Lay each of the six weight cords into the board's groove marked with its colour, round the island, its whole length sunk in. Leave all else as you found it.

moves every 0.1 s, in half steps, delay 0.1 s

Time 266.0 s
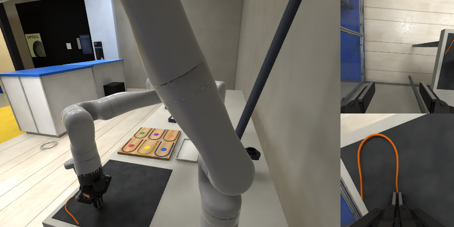C522 R435627365500600500560500580002e494537415 L419578282500600500523500597085e482467317

R498374499480500504500
R503372504476500499500e523388544
R501372507471500495500
R501364503467500491500
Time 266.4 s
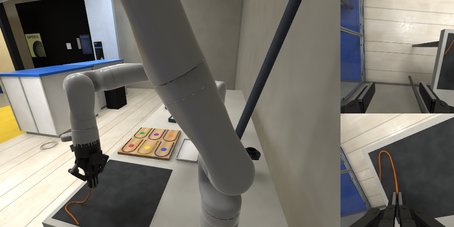C522 R435602365498599487560512579002e499514422 L419578282500600500523500597085e482467317

R504366500469498490500
R506376501473498491500
R506396501481496493500
R508426506491492496500
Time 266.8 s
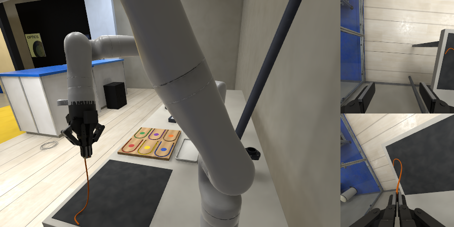C522 R436573365503593465560526575002e499499436 L419578282500600500523500597085e482467317

R515460514497484496500
R521480526503478499500
R523480544504472502500
R531470555504466502500
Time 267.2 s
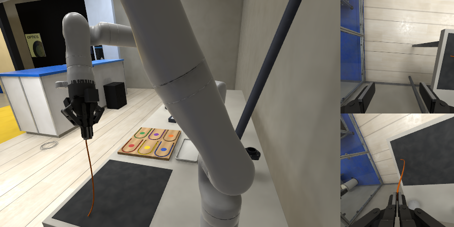C522 R438561369509592462552528580002e498497440 L419578282500600500523500597085e482467317

R535462570505464503500
R541464582511462501500
R548468594514460498500
R552474605520460496500
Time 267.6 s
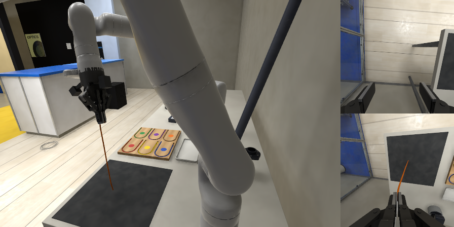C522 R446554383516594469528526592002e501489447 L419578282500600500523500597085e482467317

R555486611522460495500
R556494614522460495500
R557500616520460494500
R557500616518460495500e549458523
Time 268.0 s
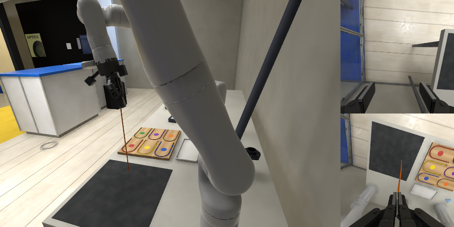C522 R458550407525596489499512599002e508481453 L419578282500600500523500597085e482467317

R557500616515460496500
R557498616512462497500
R555498615510462498500
R555498615507462499500
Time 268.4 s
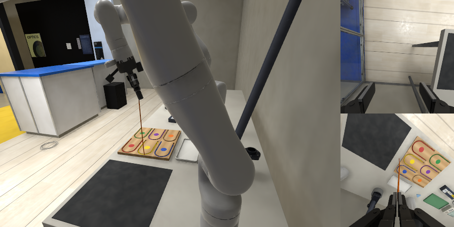C522 R471550432528596506470503595002e520470461 L419578282500600500523500597085e482467317

R554500610505462498500
R548500603503462499500
R543506592503462499500
R538512583502462501500
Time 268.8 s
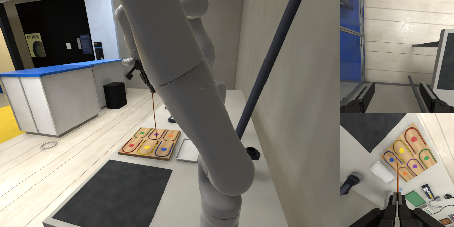C522 R483550456525595517443501582002e534461473 L419578282500600500523500597085e482467317

R532522576503464499500
R529526574500464500500
R522526575500462500500
R515518574499462502500
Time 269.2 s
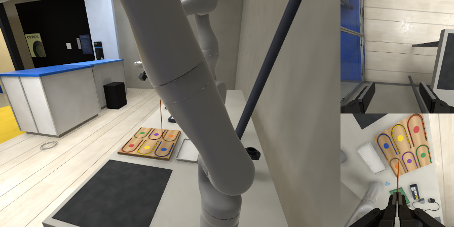C522 R490554474520595524422501563002e546458481 L419578282500600500523500597085e482467317

R512510572502464501500
R510504571502466501500
R509500569502472501500
R508498566500478500500
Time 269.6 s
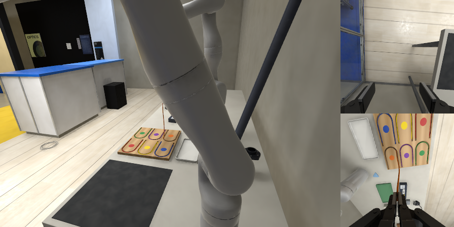C522 R493557490512595528408500539002e555456486 L419578282500600500523500597085e482467317

R510498562500486500500
R513500555500492500500
R512496544
R514494531
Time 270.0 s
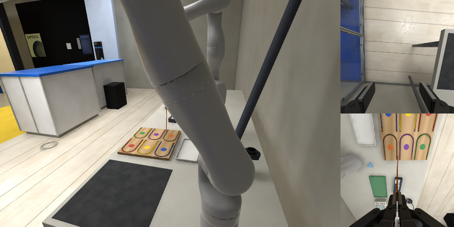C522 R496557504509595529404501527002e562455489 L419578282500600500523500597085e482467317

R509492518
R505496507
R504496502
R502498501
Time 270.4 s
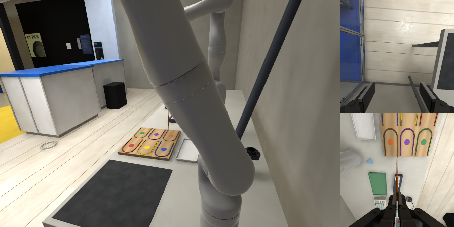C522 R498556508509595529404500527002e566455490 L419578282500600500523500597085e482467317

hold
hold
hold
hold
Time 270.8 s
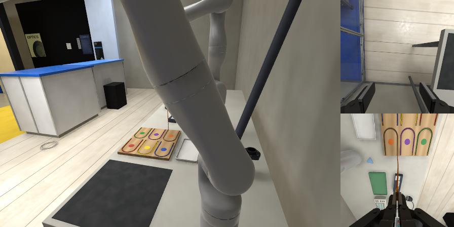C522 R498556509509595529404500527002e566455490 L419578282500600500523500597085e482467317

hold
hold
hold
hold
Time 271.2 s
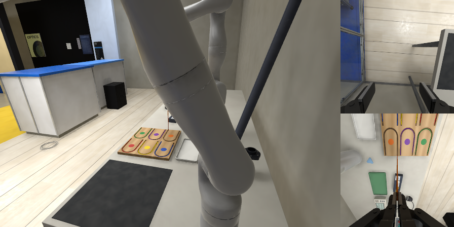C522 R498556509509595529404500527002e566455490 L419578282500600500523500597085e482467317

hold
hold
R496500489
R494500480
R493502472
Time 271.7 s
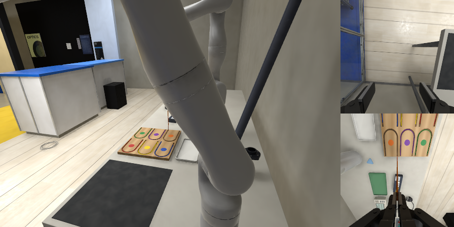C522 R497556507509595529404500527002e565455490 L419578282500600500523500597085e482467317

R492504470
R490510466
R489520463
R489530463
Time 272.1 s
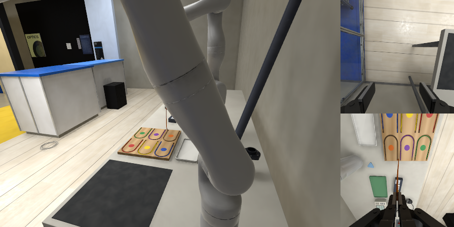C522 R495557500509595530404500527002e563455489 L419578282500600500523500597085e482467317

R490540462499500502500
R487548454496500503500
R487554449495500502500
R487556445493500501500
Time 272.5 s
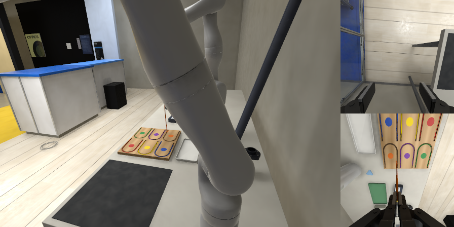C522 R493567491508595529404500528002e556456487 L419578282500600500523500597085e482467317

R487556445492500503500
R490556446489500504500
R498558444487498505500
R518558449487498505500
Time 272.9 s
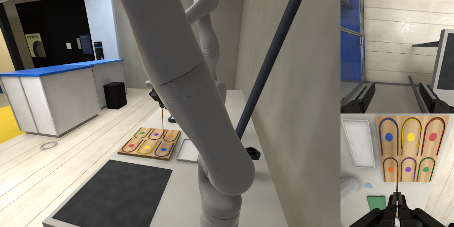C522 R490580478507597522404501528002e547457483 L419578282500600500523500597085e482467317

R536556457487500505500
R551556473487500505500
R558556490487500505500
R557556512487500505500
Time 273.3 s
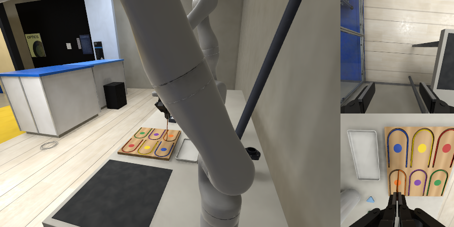C522 R499593470505599514404501527002e545458482 L419578282500600500523500597085e482467317

R552556530487500505500
R539556543488500503500
R525556554489500504500e474506508
R517556557491500500500
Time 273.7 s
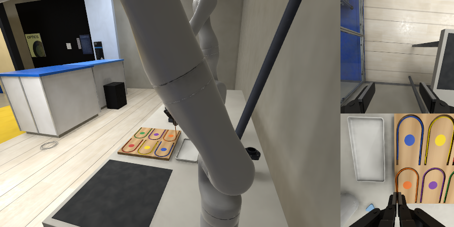C522 R508606477502600505404500527002e546457484 L419578282500600500523500597085e482467317

R515554556494500495500
R514552553495502491500
R512548548496502489500
R510542538497500492500
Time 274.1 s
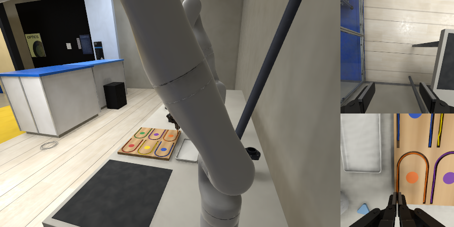C522 R512618489506600500404506528002e531461489 L419578282500600500523500597085e482467317

R507532528498500495500
R505520518
R501512512501500498500
R502506505
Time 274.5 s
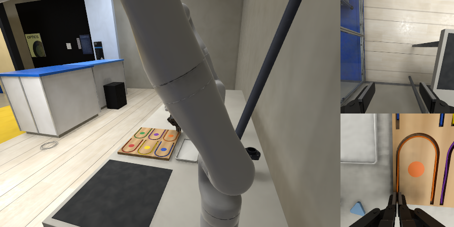C522 R513624495510599498404510527002e519467497 L419578282500600500523500597085e482467317

hold
hold
R501500498500500500510
R500500500500500500506
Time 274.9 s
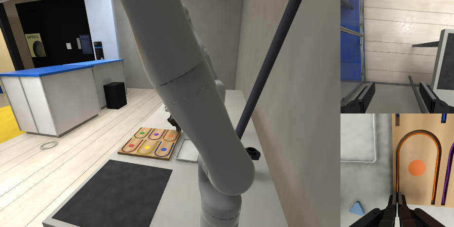C522 R513625495511599498404511527002e518467497 L419578282500600500523500597085e482467317

hold
hold
hold
hold
